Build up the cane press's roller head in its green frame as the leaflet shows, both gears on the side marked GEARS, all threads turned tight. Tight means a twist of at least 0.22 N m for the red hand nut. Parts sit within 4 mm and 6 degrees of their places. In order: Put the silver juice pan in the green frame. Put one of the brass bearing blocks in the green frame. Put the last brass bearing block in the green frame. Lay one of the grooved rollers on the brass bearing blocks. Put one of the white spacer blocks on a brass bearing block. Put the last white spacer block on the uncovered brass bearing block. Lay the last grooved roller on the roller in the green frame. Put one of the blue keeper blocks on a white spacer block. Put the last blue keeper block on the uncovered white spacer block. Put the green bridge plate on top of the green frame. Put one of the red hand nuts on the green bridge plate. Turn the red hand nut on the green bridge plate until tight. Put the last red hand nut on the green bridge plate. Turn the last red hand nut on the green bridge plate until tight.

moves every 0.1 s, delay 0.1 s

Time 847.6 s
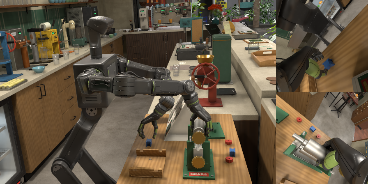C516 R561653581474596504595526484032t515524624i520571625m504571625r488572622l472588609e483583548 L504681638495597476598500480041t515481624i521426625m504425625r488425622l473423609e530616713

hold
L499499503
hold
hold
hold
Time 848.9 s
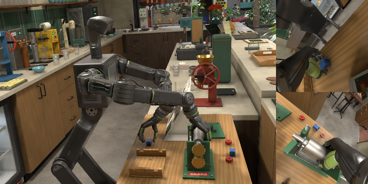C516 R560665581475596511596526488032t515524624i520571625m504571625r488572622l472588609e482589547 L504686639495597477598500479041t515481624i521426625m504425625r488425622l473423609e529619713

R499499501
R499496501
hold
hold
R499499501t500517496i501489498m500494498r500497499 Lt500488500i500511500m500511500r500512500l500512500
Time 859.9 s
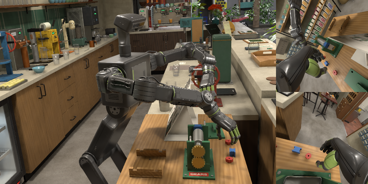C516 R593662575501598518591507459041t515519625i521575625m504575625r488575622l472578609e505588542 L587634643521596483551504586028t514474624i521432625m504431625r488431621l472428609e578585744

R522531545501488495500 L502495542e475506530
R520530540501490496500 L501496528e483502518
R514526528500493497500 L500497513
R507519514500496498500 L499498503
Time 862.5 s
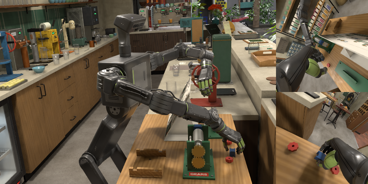C516 R606687598504598520598500478029t515525625i521570626m504569626r488570622l472572609e519607557 L589632662521596483551504586031t515476624i521430625m504430625r488430621l472428609e566588759

Rt501509498m500499499r500495500l500495500
Rt502523493i500491497m500497498
R498497500t503533487i499485495m500494497r500496499 L499500500500501500500
R497487499500501500500t502528489i499485495r500495498 L500506501500505500500
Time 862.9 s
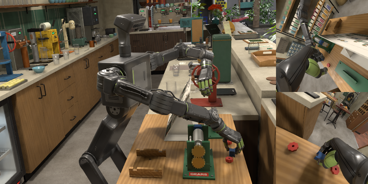C516 R606687598504598520598500478023t516527625i521566626m504565625r488563622l472564609e519607558 L589632662521596483551504586032t515476624i521430625m504430625r488429621l472428609e566588759

R495474496500504500500i499483495m501492497l500498500 L502513502501510501500
R485462489500513500500t501525491 L505522504501518501500
R474455481500522499500t500524491i500484495 L507530505502524501500
R467453475501528499500t500523492m500493497r501496499 L508535505502528502500
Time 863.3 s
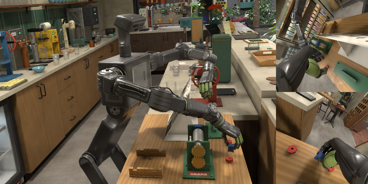C516 R603677596506598519595500470022t517529624i520567626m504565625r487563622l472562609e517601553 L590638663517597481564504577032t515476624i521430625m504430625r488429621l472428609e569589756

R464455473501531500500t499522493i500485496m500494498 L509536506502529502500
R463456472500532501500t499521493i500486496 L510536507503530501500
R463456472500533501500t499520493i499487496 L510537507503530500500e521510467
R463460473500533500500t499520494i499488496m500495498 L510537506503530500500e520510464
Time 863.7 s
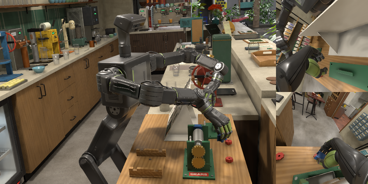C516 R587656583516598514569499428022t516528624i521566626m504565625r488563622l472561609e506589543 L595656666505598480592503539032t515476624i521430625m504430625r488429621l472428609e579595742

R462465473500532500500t499519494r500496499 L510536505503529499500
R462475472501532501500t499520494 L509536505503528499500
R463485472501533501500t500522493 L508534505502526499500
R464493473500532501500t500523492i500487496m501494498e493495496 L505529503502519499500
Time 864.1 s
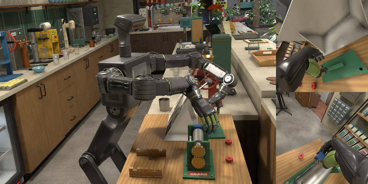C516 R574644573521598507534500406022t515528624i521566625m503565625r487563622l472561609e501585540 L599670668498598482600503502032t515476624i521430625m504430625r488429621l472428609e584600730

R467498476500529501500e493487497 L502521502501510499500
R476504483500521501500r501495498e496484500 L500510501500504499500
R485508489500514501500e500489502
R492505495e501494502
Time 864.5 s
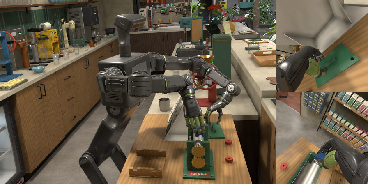C516 R561643563521598499494500400022t515528624i521566626m504565625r487563622l472561609e498580538 L601680669495599484599502483032t515476624i521430625m504430625r488429621l472428609e586604723

R497501498500502500500e501498501
hold
hold
hold
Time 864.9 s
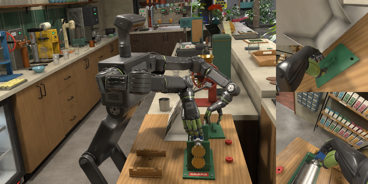C516 R559645562521598497488500401022t515528624i521566626m504565625r488563622l472561609e498579539 L601680669496599484599502483032t515476624i521430625m504430625r488429621l472428609e586604723

R499501500499499501500
R499504500499497501500
R498505500499497501500
R498505500499497502500
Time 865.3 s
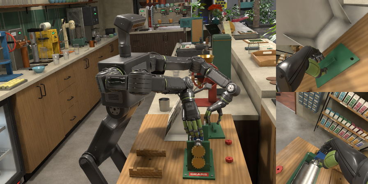C516 R559646562520598497491499400022t515528624i521566626m504565625r488563622l472561609e498579539 L601680669496599484599502483032t515476624i521430625m504430625r488429621l472428609e586604723

R498505499
R499504499500499500500t499522493r500496499
R499504500500499500500 L499499500
R499504500
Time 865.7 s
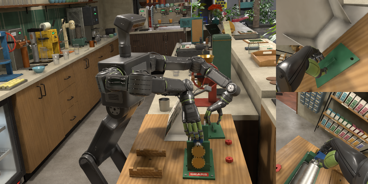C516 R559648561518598497493498400022t515528624i521566625m504565625r488563622l472561609e498580539 L601680669496599484599502483032t515476624i521430625m504430625r488429621l472428609e586604723

R499503500
hold
hold
R499506500 L499506500
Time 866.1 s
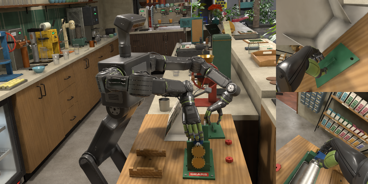C516 R559650561518598497493498400022t515528624i521566625m504565625r487563622l472561609e499581539 L601680669496599484599502483032t515476624i521430625m504430625r488429621l472428609e586604723

R499513500 L500512501
R499514500 L500514501
R499510500 L499513500
R498505500 L498508500
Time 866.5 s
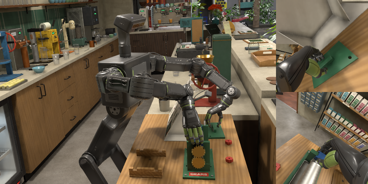C516 R559655561518598497493498400022t515528624i521566625m504565625r487563622l472561609e499583539 L601685670496599484599502483032t515476624i521430625m504430625r488429621l472428609e586606722

Rm500495499r501495498
Rt499523492
hold
R499499500500500500500
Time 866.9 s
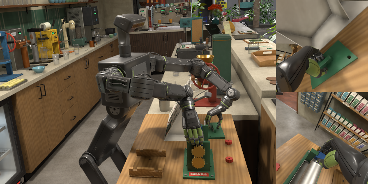C516 R559655561518598496493498400022t515528624i521566625m504564625r488563622l472561609e500584539 L601687670496599484599502483032t515476624i521430625m504430625r488429621l472428609e586608721

hold
hold
hold
Rt499520494i500489497m500496498r500496499 Lt500498500i500503500m500503500r500503500l501504500
Rt499508498i500495499m500498499r500498499 Lt500496500i500504500m500504500r500504500l501505500
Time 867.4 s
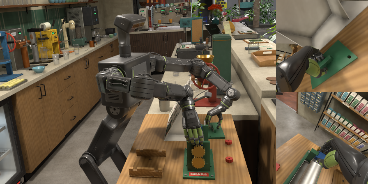C516 R559655561518598496493497400022t515528624i521566625m504564625r488563622l472561609e500584539 L601687670496599484599502483031t515476624i521430625m504430625r488430621l472428609e586608721

Rt500499500i500501500m500501500r500501500l500501500 Li500504500m500504500r500504500l500505500
Rt500497500i500503500m500503500r500503500l500503500 Li500504500m500504500r500504500l500505500
Rt500497500i500504500m500504501r500504500l500504500 Lt500498500i500504500m500504500r500504500l500505500
Lt500497500i500504500m500504500r500504500l500506500
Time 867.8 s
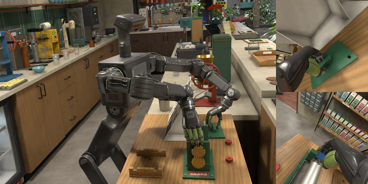C516 R559655561518598496493497400025t516526624i521568626m504565625r488565622l472563609e500584539 L601687670496599484599502483023t515473624i521435625m504435625r488434621l472434609e586608721

R499500499i500501500m500503501 Li500504500m500504500r500504500l500505500
Rt499497500i500499500m500504501 Lt500497500i500504500m500504500r500504500l500504500
Lt499497500i500504500m500504500r500504500
Rt499496500m500505501 Lt499497500i500501500m500504500r500504500
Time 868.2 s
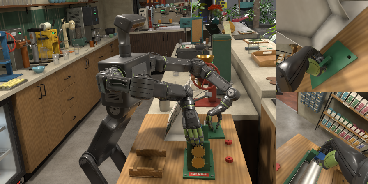C516 R559655561518598496493497400027t516526624i521569626m504566625r488567622l472566609e500584539 L601687670496599484599502483014t515469624i521440626m504440625r488440621l472441609e586608721

Rm500506501 Lt500501500m499500500r500504500l500502500
Lt501488496i499507497m500503498r500504500l500502500
Rt499496500m500506501 Lt503472489i499516494m500507497r500503499l500502500
Rt499496501m500507502 Lt505459479i499523490m501511495r500506498
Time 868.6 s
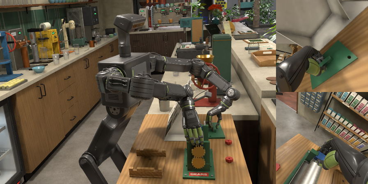C516 R559655561518598496493497400027t516525624i521569626m504567625r488567622l472566609e500584539 L601687670496599484599502483012t515468623i521441625m504441625r488443622l472443609e586608721

Rt499495501 L499498500t505461479
R498492499 L498490499i501523490m501512494r501507497l500501500
R498482497501499500500m499507502 L498479497
R497474482501496500500t499499500r500502500l500503500 L494464487500500500500t504463480i504525489r501505498l500501500
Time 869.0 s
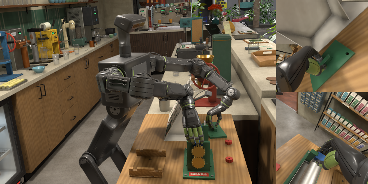C516 R559653561518598496493498400034t515522625i521569626m504572626r488567622l472566609e500583539 L601685670496599485599502483009t518465623i516440625m505442625r488446621l472444609e586607721

R495472463500491500500t500503500m500498499l500506500 L489451476t500466482i504526488r500501500
R494475447500488499500m500496499 L484447466500501500500t498467483m500511495e506479488
R494481440500487500500 L482450461t497469485i501525489m499510495e507479481
R495484437500486500500t500502500 L482452459t496470486i500523490e506481478
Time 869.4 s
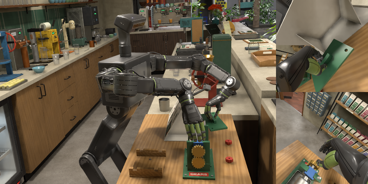C516 R557642544518598500507498400031t515523625i521569626m504571626r488569622l472571609e485578533 L596666659496599485598502482009t520464623i520439626m505442625r488446621l472444609e587600721

R496484438500486500500m500499500 L483452460500501500500t496472487i501522490m500509496e506481474
R496484441500486500500e477503496 L483452460t495474488m501508496e505481471
R495484445499487500500e471504496 L482453461500501500500i502521491e503482469
R496486456499489499500 L482454459t495474488i498517493e502482464
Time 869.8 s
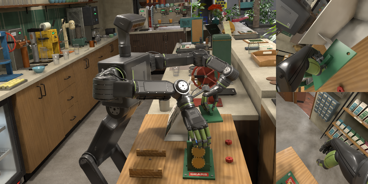C516 R556636518517598504527499404029t515525625i521569626m504569626r488569622l472571609e466578528 L588646641495599485598502481010t518467624i523442625m504442625r487444622l472444609e589592710

R496492470500492499500 L481456458499501500500i497513495m500507497e500481461
R499494485 L481456456499501500500e497481458
R499497496499499500500 L480460456500501500500t497472488i499516494e494483454
L479470453e490486452
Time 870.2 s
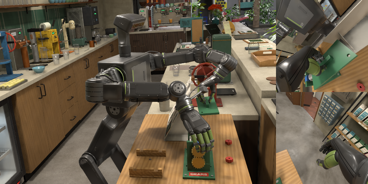C516 R554633506518598506536499407029t515525625i521569626m504569626r488569622l472571609e459580528 L579629622495599485598502479010t516467624i521441625m503442625r487444622l472444609e588584695

L478482451499501500500e487492449
R499499502 L477501449499501500500e484502446
L477516450499501500500i497514494r501505498e481510447
L478526452499502499500t497473489e477517447
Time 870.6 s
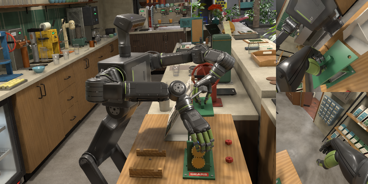C516 R554633506518598505536498407029t515525625i521569626m504569626r488569622l472571609e459580528 L569625600494599486597502478010t516467624i523442625m503442625r487443622l472444609e582580673

L480528456e473516450
L485524469
L491519484
L497510496t498474489
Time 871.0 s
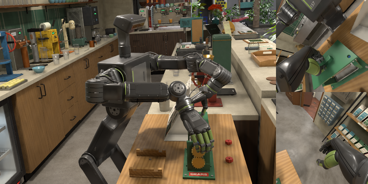C516 R554633506518598505536498407029t515525625i521569626m504569626r488569622l472571609e459580528 L561636583495599485597502476010t515467624i520442625m503442625r488443622l472444609e572587654

hold
L501498503500500500500
Li500515494
hold
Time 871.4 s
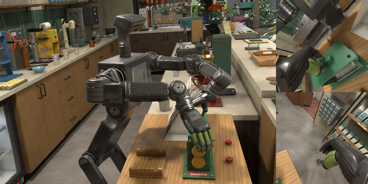C516 R555633507518598505537498407029t515525625i521569626m504569626r488569622l472571609e459580528 L561639583494599485597502476010t515467624i520442625m503442625r488443622l472444609e571589652

hold
hold
hold
R500498504 L499497504
L499497504
